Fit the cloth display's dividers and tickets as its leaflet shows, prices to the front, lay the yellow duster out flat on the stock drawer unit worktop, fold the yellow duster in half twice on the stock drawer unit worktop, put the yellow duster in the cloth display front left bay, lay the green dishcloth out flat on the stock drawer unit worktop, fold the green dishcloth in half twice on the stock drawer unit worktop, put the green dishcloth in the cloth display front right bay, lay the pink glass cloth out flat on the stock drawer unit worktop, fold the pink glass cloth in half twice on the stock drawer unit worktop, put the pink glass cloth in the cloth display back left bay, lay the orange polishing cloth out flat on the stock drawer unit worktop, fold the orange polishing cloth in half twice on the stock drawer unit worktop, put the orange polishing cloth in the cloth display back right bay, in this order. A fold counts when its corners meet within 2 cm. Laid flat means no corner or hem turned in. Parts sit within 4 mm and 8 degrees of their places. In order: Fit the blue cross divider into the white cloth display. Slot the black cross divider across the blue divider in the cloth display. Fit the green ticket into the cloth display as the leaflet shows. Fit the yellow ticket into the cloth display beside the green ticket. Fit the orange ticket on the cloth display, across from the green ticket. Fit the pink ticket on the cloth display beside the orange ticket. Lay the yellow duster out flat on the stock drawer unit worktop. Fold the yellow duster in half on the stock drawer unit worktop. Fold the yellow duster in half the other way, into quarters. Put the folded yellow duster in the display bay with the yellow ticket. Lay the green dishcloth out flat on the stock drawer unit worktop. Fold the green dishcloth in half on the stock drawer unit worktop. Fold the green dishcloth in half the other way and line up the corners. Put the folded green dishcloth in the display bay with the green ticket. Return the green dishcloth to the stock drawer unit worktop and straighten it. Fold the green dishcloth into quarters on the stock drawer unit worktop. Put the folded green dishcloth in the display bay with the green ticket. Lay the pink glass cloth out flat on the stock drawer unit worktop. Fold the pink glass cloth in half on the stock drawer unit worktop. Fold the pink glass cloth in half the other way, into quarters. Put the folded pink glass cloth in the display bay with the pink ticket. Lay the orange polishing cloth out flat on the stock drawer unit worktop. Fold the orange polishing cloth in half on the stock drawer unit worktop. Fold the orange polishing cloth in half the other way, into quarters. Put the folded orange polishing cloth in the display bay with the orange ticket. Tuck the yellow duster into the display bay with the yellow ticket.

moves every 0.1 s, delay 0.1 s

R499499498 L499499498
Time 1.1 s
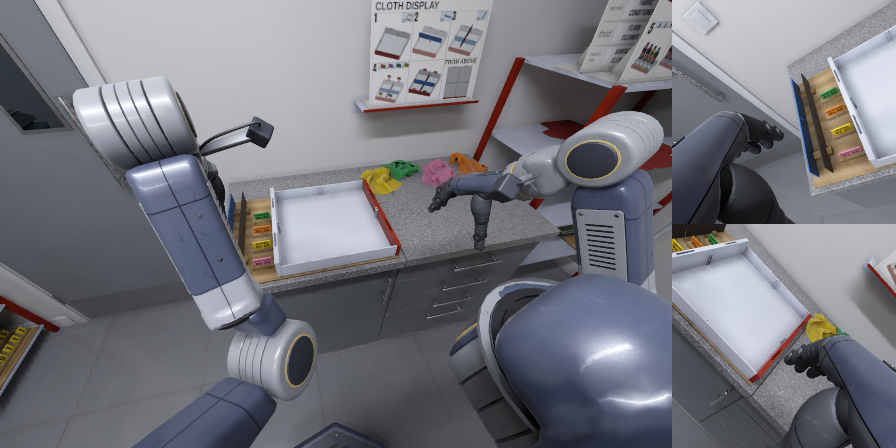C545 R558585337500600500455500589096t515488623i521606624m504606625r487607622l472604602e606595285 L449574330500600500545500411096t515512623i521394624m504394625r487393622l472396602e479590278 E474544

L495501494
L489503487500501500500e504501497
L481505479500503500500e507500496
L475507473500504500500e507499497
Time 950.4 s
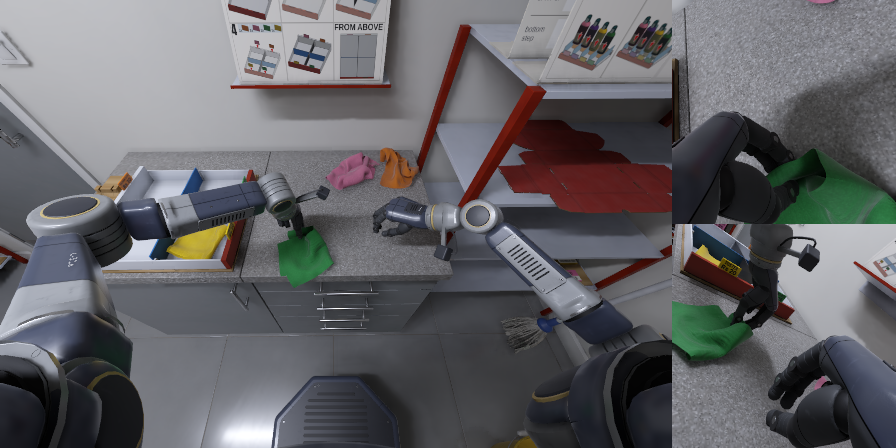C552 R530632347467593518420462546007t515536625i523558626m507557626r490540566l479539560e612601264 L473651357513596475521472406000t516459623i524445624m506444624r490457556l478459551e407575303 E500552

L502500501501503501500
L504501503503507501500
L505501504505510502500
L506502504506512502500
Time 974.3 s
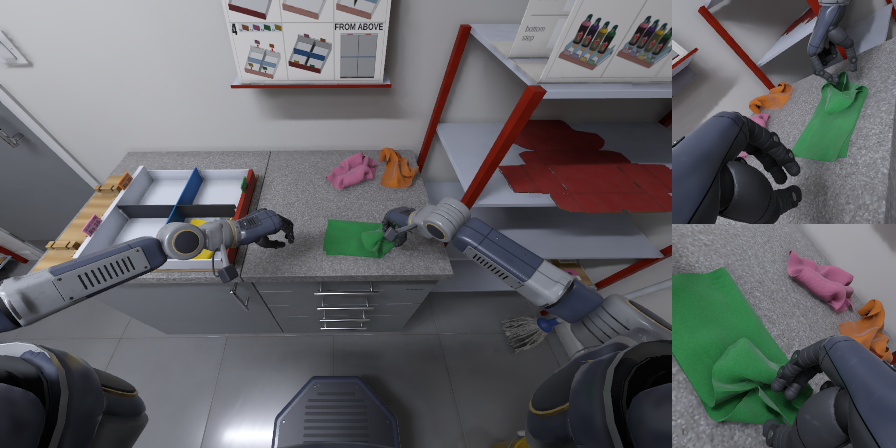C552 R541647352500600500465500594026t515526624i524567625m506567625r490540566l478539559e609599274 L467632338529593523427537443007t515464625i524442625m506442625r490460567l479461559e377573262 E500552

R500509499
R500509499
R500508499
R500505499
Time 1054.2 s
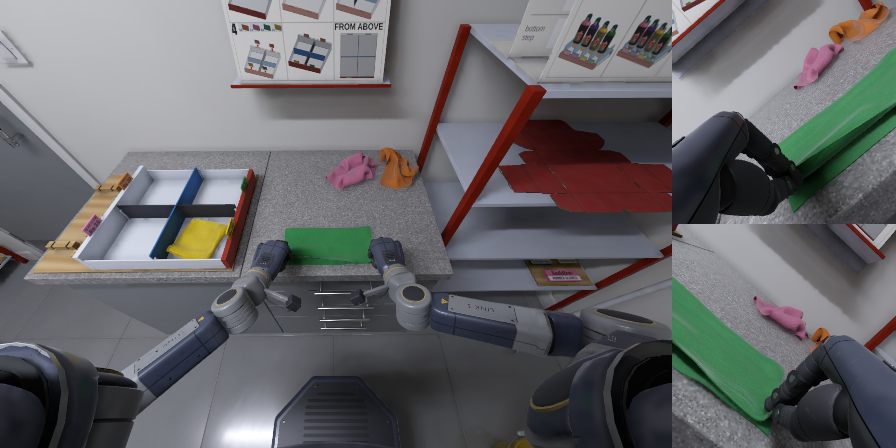C552 R526652340493588546485453587000t514542625i523545624m507548626r490543556l478541551e608602272 L466652337510588546482547414000t515453623i523453625m506446626r490457556l478458551e400616236 E500552

R502501489t501498500i502510503m500505500r500498506l500499505 L500502489t500508502i501492501m500499500r500503508l501502506e494494498
R502500488t501489500i500514501m500511500l500499503 L500500488t499518502i500483502m500491499l500501504e495495497
R502498488t501486499i499519499m499512499r500500502l500500502 L500498488t500514501i499489500m500491500r500501505l500501503e493494498
R502496489t500489500i499514500r500500502 L500496489t500510500i499492500m500492500l500500502e492492500
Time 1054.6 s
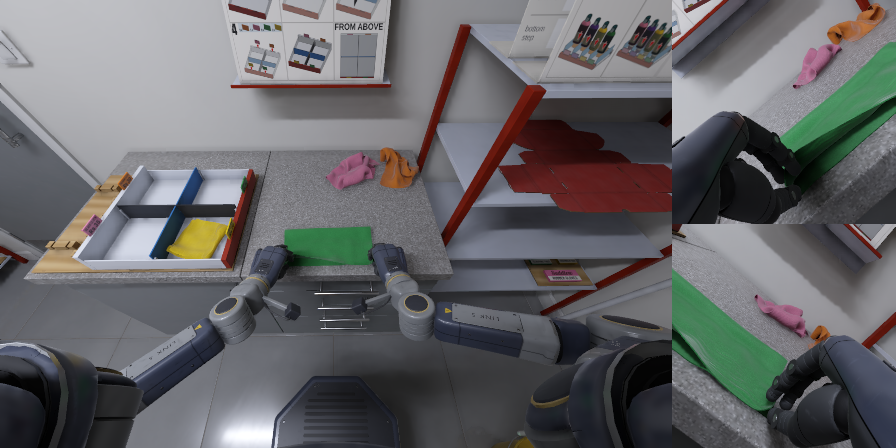C552 R527652335493588546485453587007t515536624i524558626m507558626r490541562l479539556e609602270 L466652333509588546482547414013t515467625i524438626m506439625r490460564l479461558e397613235 E500552

R502493491t500499500i500500499m500501500r500500502l500500502 L500494491t500501500i500500499m500499500e492492503
R502491494t500500501i500497499m500501500r500500502l500500502 L500491493t500499500i500501500m500501500e491492506
R501489496t500501500i500496499m500499500r500500502 L500489496t500498500i500502500m500502500e491492508
R501488497 L500488498500501500500i500501500
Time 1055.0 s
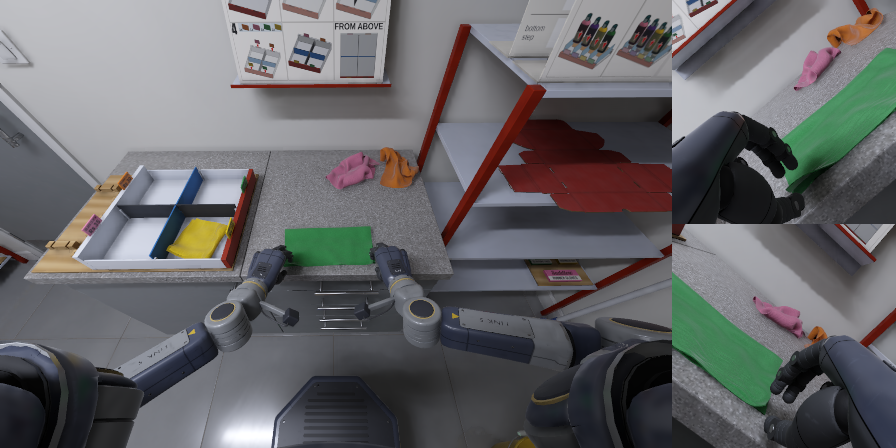C552 R528649332493588546485453587020t515529625i524564625m506564625r490541565l478539559e611600268 L466649330509588546482547414021t515471625i524435626m506435625r490460566l479461560e393610236 E500552

R501488498500498500500t500502499i500498500m500498500 L499489498t500499500i500502500
R504489499500495500500t500506499i499500500e511481503 L496490498500504501500t500498500m500502500
R507489499500492500500t500503500i500498500m500497500 L494490500499507500500t500499500m500501500
R508490500499491500500t500502500i500499500m500499500 L492490501499507500500t500494499i499504499m500503499r500500499l500500499
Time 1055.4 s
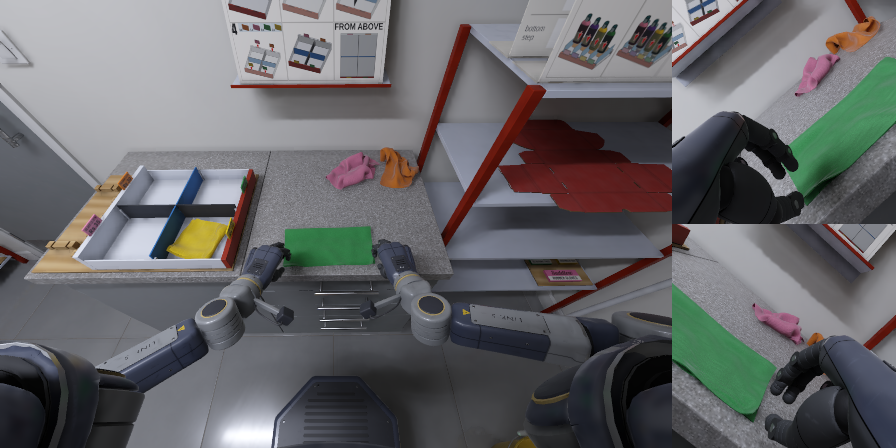C552 R530643332490588546479453586015t515533624i523563625m506562625r490541566l478539559e616593269 L464644330512589545477547414017t515470625i524437626m506437625r490460566l479461560e387603239 E500552

R507490500499490500500t501506498i500496499m500496498r500500498l500500498 L492490502500507500500t500497500i500503500m500503500r500499500l500501500
R507490500500490500500t500499500i500501500m501500500r500499500l501500500 L492490501500508500500t500495499i500503499m500502499l500500499
R507490500499491500500t500503499i500499500m500498499r500500499 L493490501500508500500t500499500i500501500m500502500r500500501l500500501
R506492500499493500500t499498501i500500501m500499501r500500501l500500501 L494492501500506500500t500496499i500503499r500501500l501500500
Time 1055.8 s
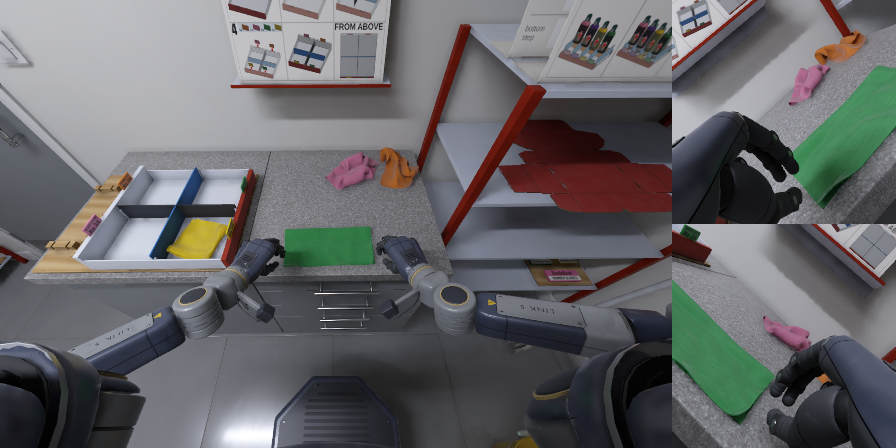C552 R533639332484589542467455583012t515535623i523562625m507561624r490540565l479539559e621580267 L461640330517589543467546417010t515465624i524441625m506440625r490459566l479461559e381592241 E500552

R504495500500495500500t500501500i500501500m499500500 L496494500500504500500t500501500i500500501l500500501
R503497500t501507498i500497499m500497499r500500499l500500498 Lt500496499i500502500m500501500r500500499l500500499
R502498499500499500500t500499500i500499500m500500501r500500501l500500501 Lt500502500i500499500r500499500l499500500
Rt500504499i500497500m500497500r500500499l500500499 Lt500502501l501500500
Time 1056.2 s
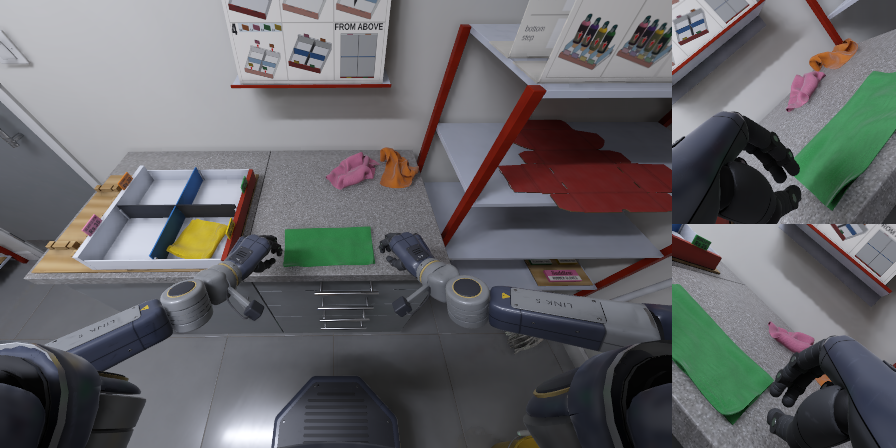C552 R534638332482589541463455581006t516539622i523560624m506558624r490540565l479539558e623577266 L460639331518589542464546419006t515463623i524442625m506441625r490460566l478461559e379588242 E500552

R500500499t501508497i499495498m500495498r500500497l500500498 Ll501500500
Rt500497501i500501500m500499500r500500501l500500501 Lm500499500
Rt500501500i500499500m500499500r500500501l501500500
R499501498501499501500t499487503i501507502m500509502r500500502l500500502 L501499500499502501500i500499500r500501500
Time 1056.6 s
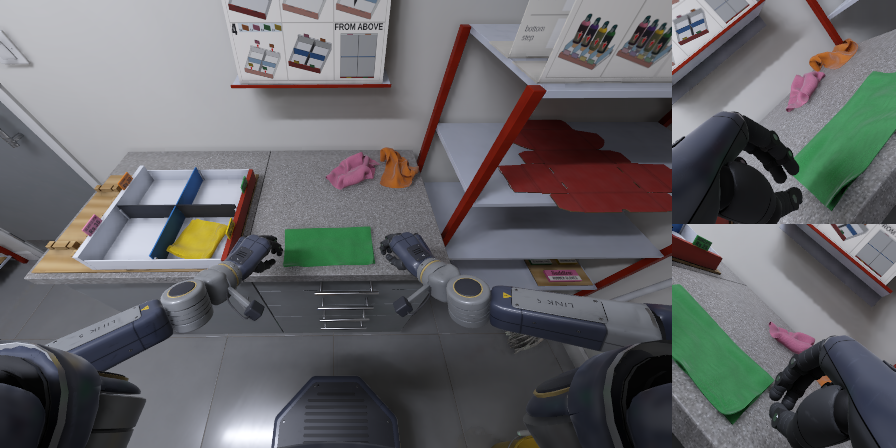C552 R534638332482589541463455581004t516539623i523559624m506556624r490540565l479539559e623577266 L460639331518589542464546419010t515466625i524441625m506441625r490459566l479461559e379588242 E500552

R498502497503498502500r500500501l500500501 L503499502498504501500
R498504495505497503500t499487502i500509501m500511501 L505498505497507502500t500502499i500498500m500498500
R497507492507495503500t500488500i500511500m500511500 L508497507496510503500t500502499
R496508491508494504500t500494500i500506500m500506500e495530461 L510497507495512503500t500503500i500497500m500497500
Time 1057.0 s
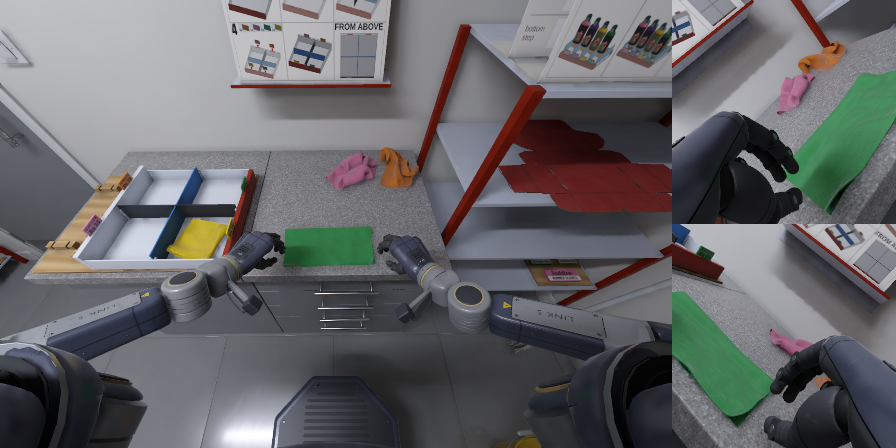C552 R533639331477586545461449577024t515528624i524566626m506566625r490540566l479539560e623581260 L462638332519591537457542420012t515467624i524439625m506439625r490460566l479461559e377583249 E500552

R496509492508494504500t500489500i500511500m500511500e490533457 L511496508495512503500i500498500
R497512495507495504500t500495500i500504500m500504500e485533458 L511496508495512503500t500503500i500497500m500497500
R497515498506495504500t500489500i500511500m500511500e483529468 L511496508496511503500t500502500
R497517500505496503500t500497500i500503500m500503500e487520485 L512497508496511504500t500503500i500497500m500497500
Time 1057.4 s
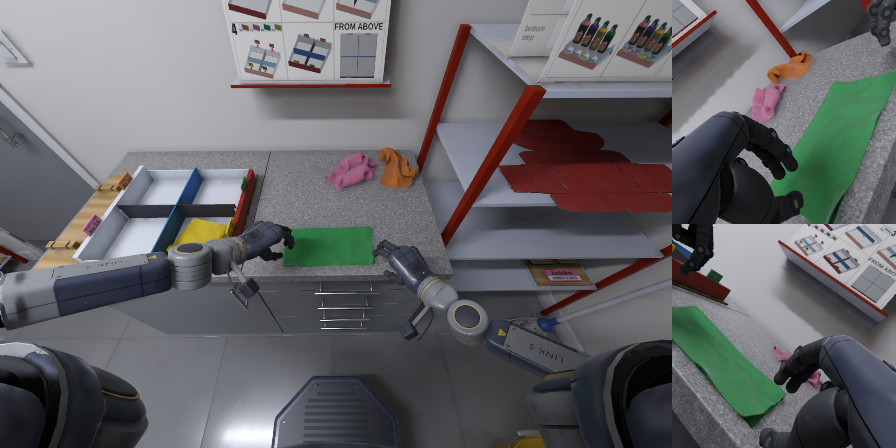C552 R530645329467578553459438566046t515516624i524577626m506577625r490540566l479539560e617598239 L467637336521595525439533428019t515470624i524436625m506436625r490460566l479461559e379562271 E500552

R497519501505496502500t500490500i500510500m500510500e496507507 L513498508496512504500
R497519501504496503500t500496500i500503500m500503500e503497524 L514497509496512504500t500503500i500497500m500497500
R497517502503496503500t500489500i500511500m500511500e503496526 L515497509496512505500
R497515503t500485500i500514500m500515500e499500520 L517498508496512505500t500503500i500497500m500497500
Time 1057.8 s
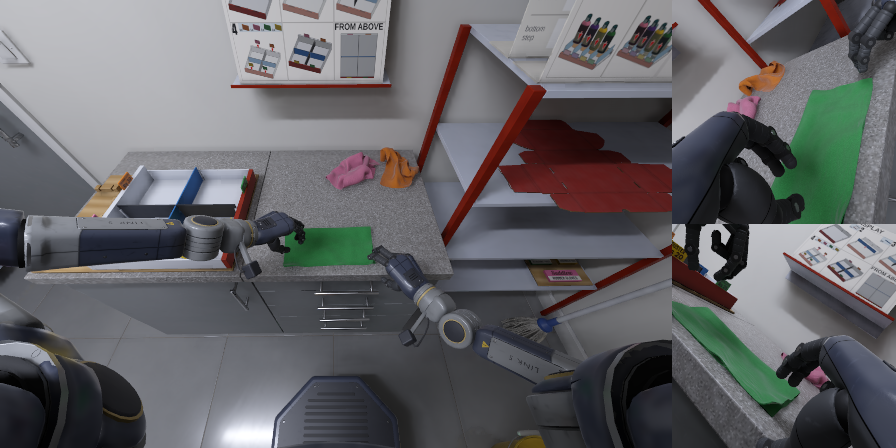C552 R529653330461574555457433560063t515508624i524586626m506586626r490540566l479539560e617599246 L473636340518597515425524438025t515473624i524433625m506433625r490460566l479461559e389546287 E500552

R497514504i500513500e496504515 L518499508496512505500
R498514503501500500500e495506511 L518499508497512505500t500503500i500498500
R499514502 L518500508497511504500t500502500m500499500
R500513501 L517500508498510504500i500499500
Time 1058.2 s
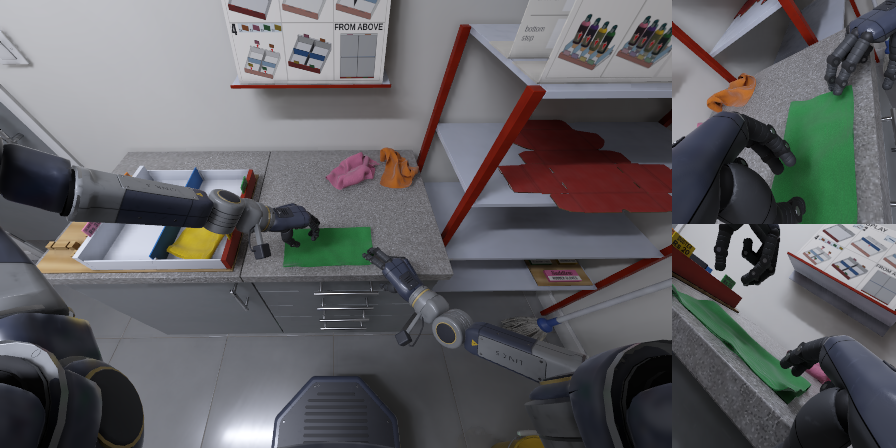C552 R528660332460573556458432559090t515495624i524599626m506599626r490540566l479539560e615601251 L481636344513599507414515452031t515476624i524430625m506431625r490460566l479461559e405536299 E500552

R500510500 L513500506499508504500
R500506499 L508500503499505502500
hold
R499500499 L500499499
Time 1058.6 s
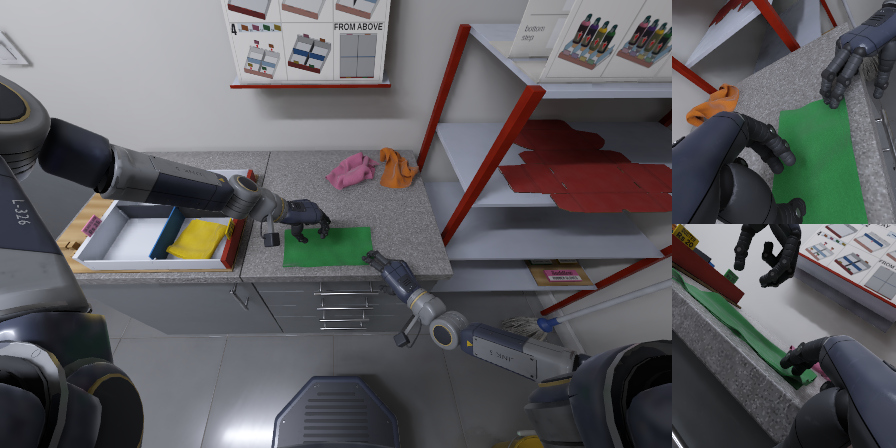C552 R528663332460573556457432559090t515494624i524599626m506599626r490540566l479539560e614602252 L485637346510599504409511459031t515476624i524430625m507430625r490460566l479461559e412533303 E500552

hold
hold
hold
R500500499
R500501499
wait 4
R500500498
R500500495
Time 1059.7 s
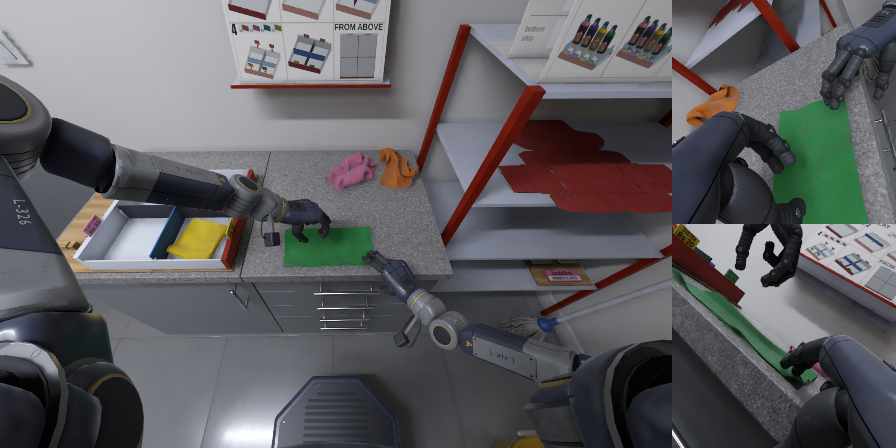C552 R528663332461573556457432559090t515494624i524599626m506599626r490541566l479539560e614602252 L485637346510599504409511459031t515476624i524430625m507430625r490460566l479461559e412533303 E500552

R499501492
R499501491r499499500
R500500491
R500500491
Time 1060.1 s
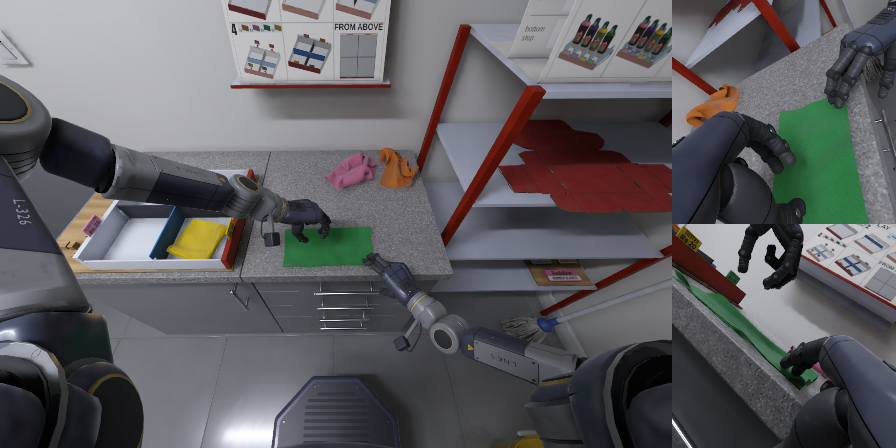C552 R528663330461573556457432559090t515494624i524599626m506599626r490541566l479539560e615602251 L485637346510599504409511459031t515476624i524430625m507430625r490460566l479461559e412533303 E500552

R499500492
R499500492r501500500
R500500492
R500501491
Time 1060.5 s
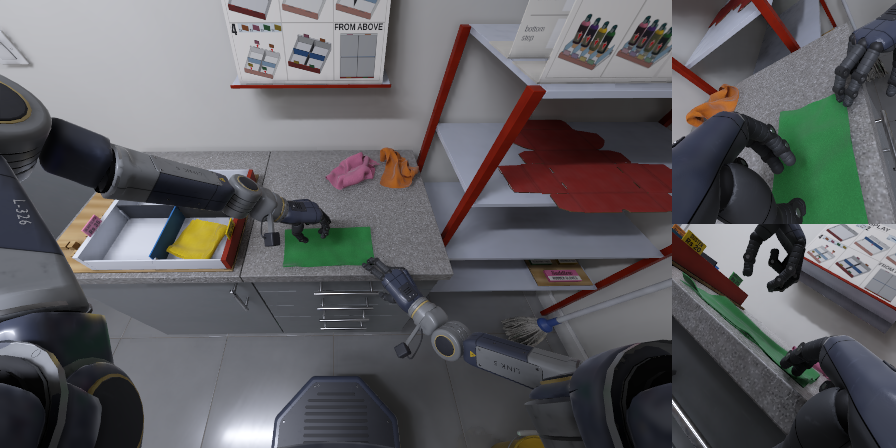C552 R528664326461573556457432559090t515494624i524599626m506599626r490540566l479539560e615602247 L485637346510599504409511459031t515476624i524430625m507430625r490460566l479461559e412533303 E500552

R500501492
hold
hold
hold
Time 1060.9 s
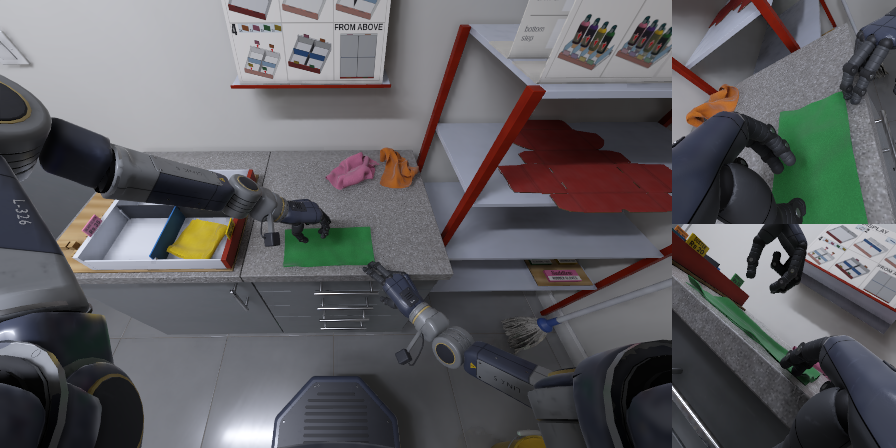C552 R528664324461573556458432559090t515494624i524599626m506599626r490540566l479539560e612605239 L485637346510599504409511459031t515476624i524430625m507430625r490460566l479461559e412533303 E500552

hold
hold
hold
R500493500500499500500t500502501e501499497 L497500499501498499500t501498500
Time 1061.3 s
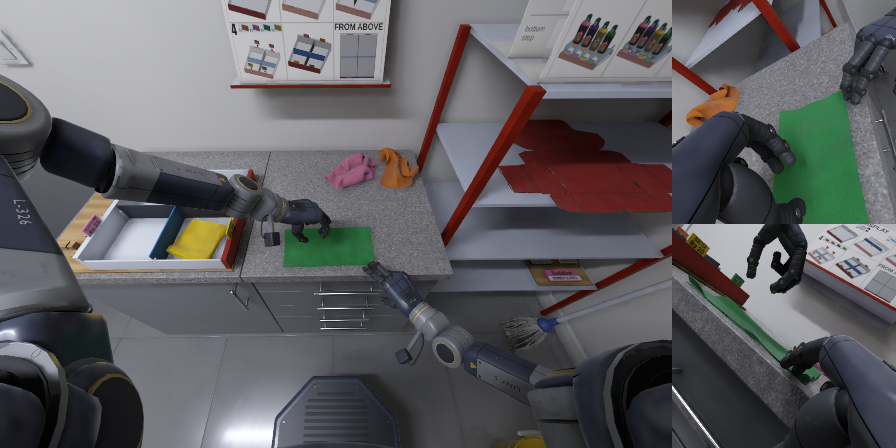C552 R528664324460573556457432559090t515494624i524599626m506599626r490540566l479539560e612605239 L485637346510599504409511459031t515476624i524430625m507430625r490460566l479461559e412533303 E500552

R501486502499497499500t500507501i500498500m500497500r500501499l500500499e506493502 L494501500501496498500t501494499i500502500m500502500r500499499l500500499
R501480505498496499500t500504500i500496500m500496500r500501500l501500500e512484513 L492502501502495496500t500498500i500501500m500501500r500499500l499500500
R500476507498495499500t500506499i500493500m500492500e515478520 L491502502503494495500t500494499i500503499m500503499r500500498l500500499
R498474509497494497500t500505499i500493500e514477522 L491503503503493495500t500502500i500499500m500499500r500500501l500500501
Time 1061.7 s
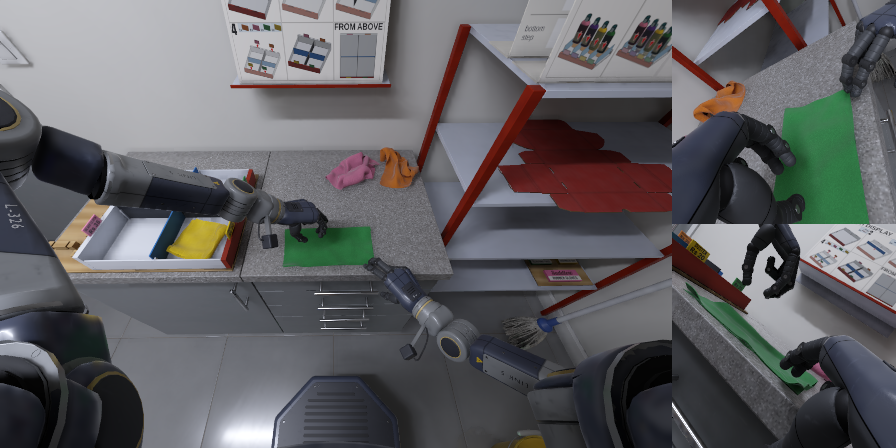C552 R529659325459574553455433559082t515500625i524597626m506597625r490541566l479539559e615602241 L483637346513599507412514455026t515473624i524431625m506431625r490460565l479461559e407536302 E500552

R497474510496494496500t500503500i500499500m500497500r500500499l500500499e512478522 L491503504503493495500t500497500i500502500m500502500r500500499l501500500
R497474510496494496500t500502500i500499500m500497500r500499500l499500500 L492502504503493495500t500500501i500501501m500502501r500500501l500500501
R497476511496494496500t500509500i500492500m500490500 L492502504503493495500t500498501i500503501m500504501
R494483517496495496500t500510500i500490500m500488500e503490524 L493502505503494496500t500497500i500504500m500504500
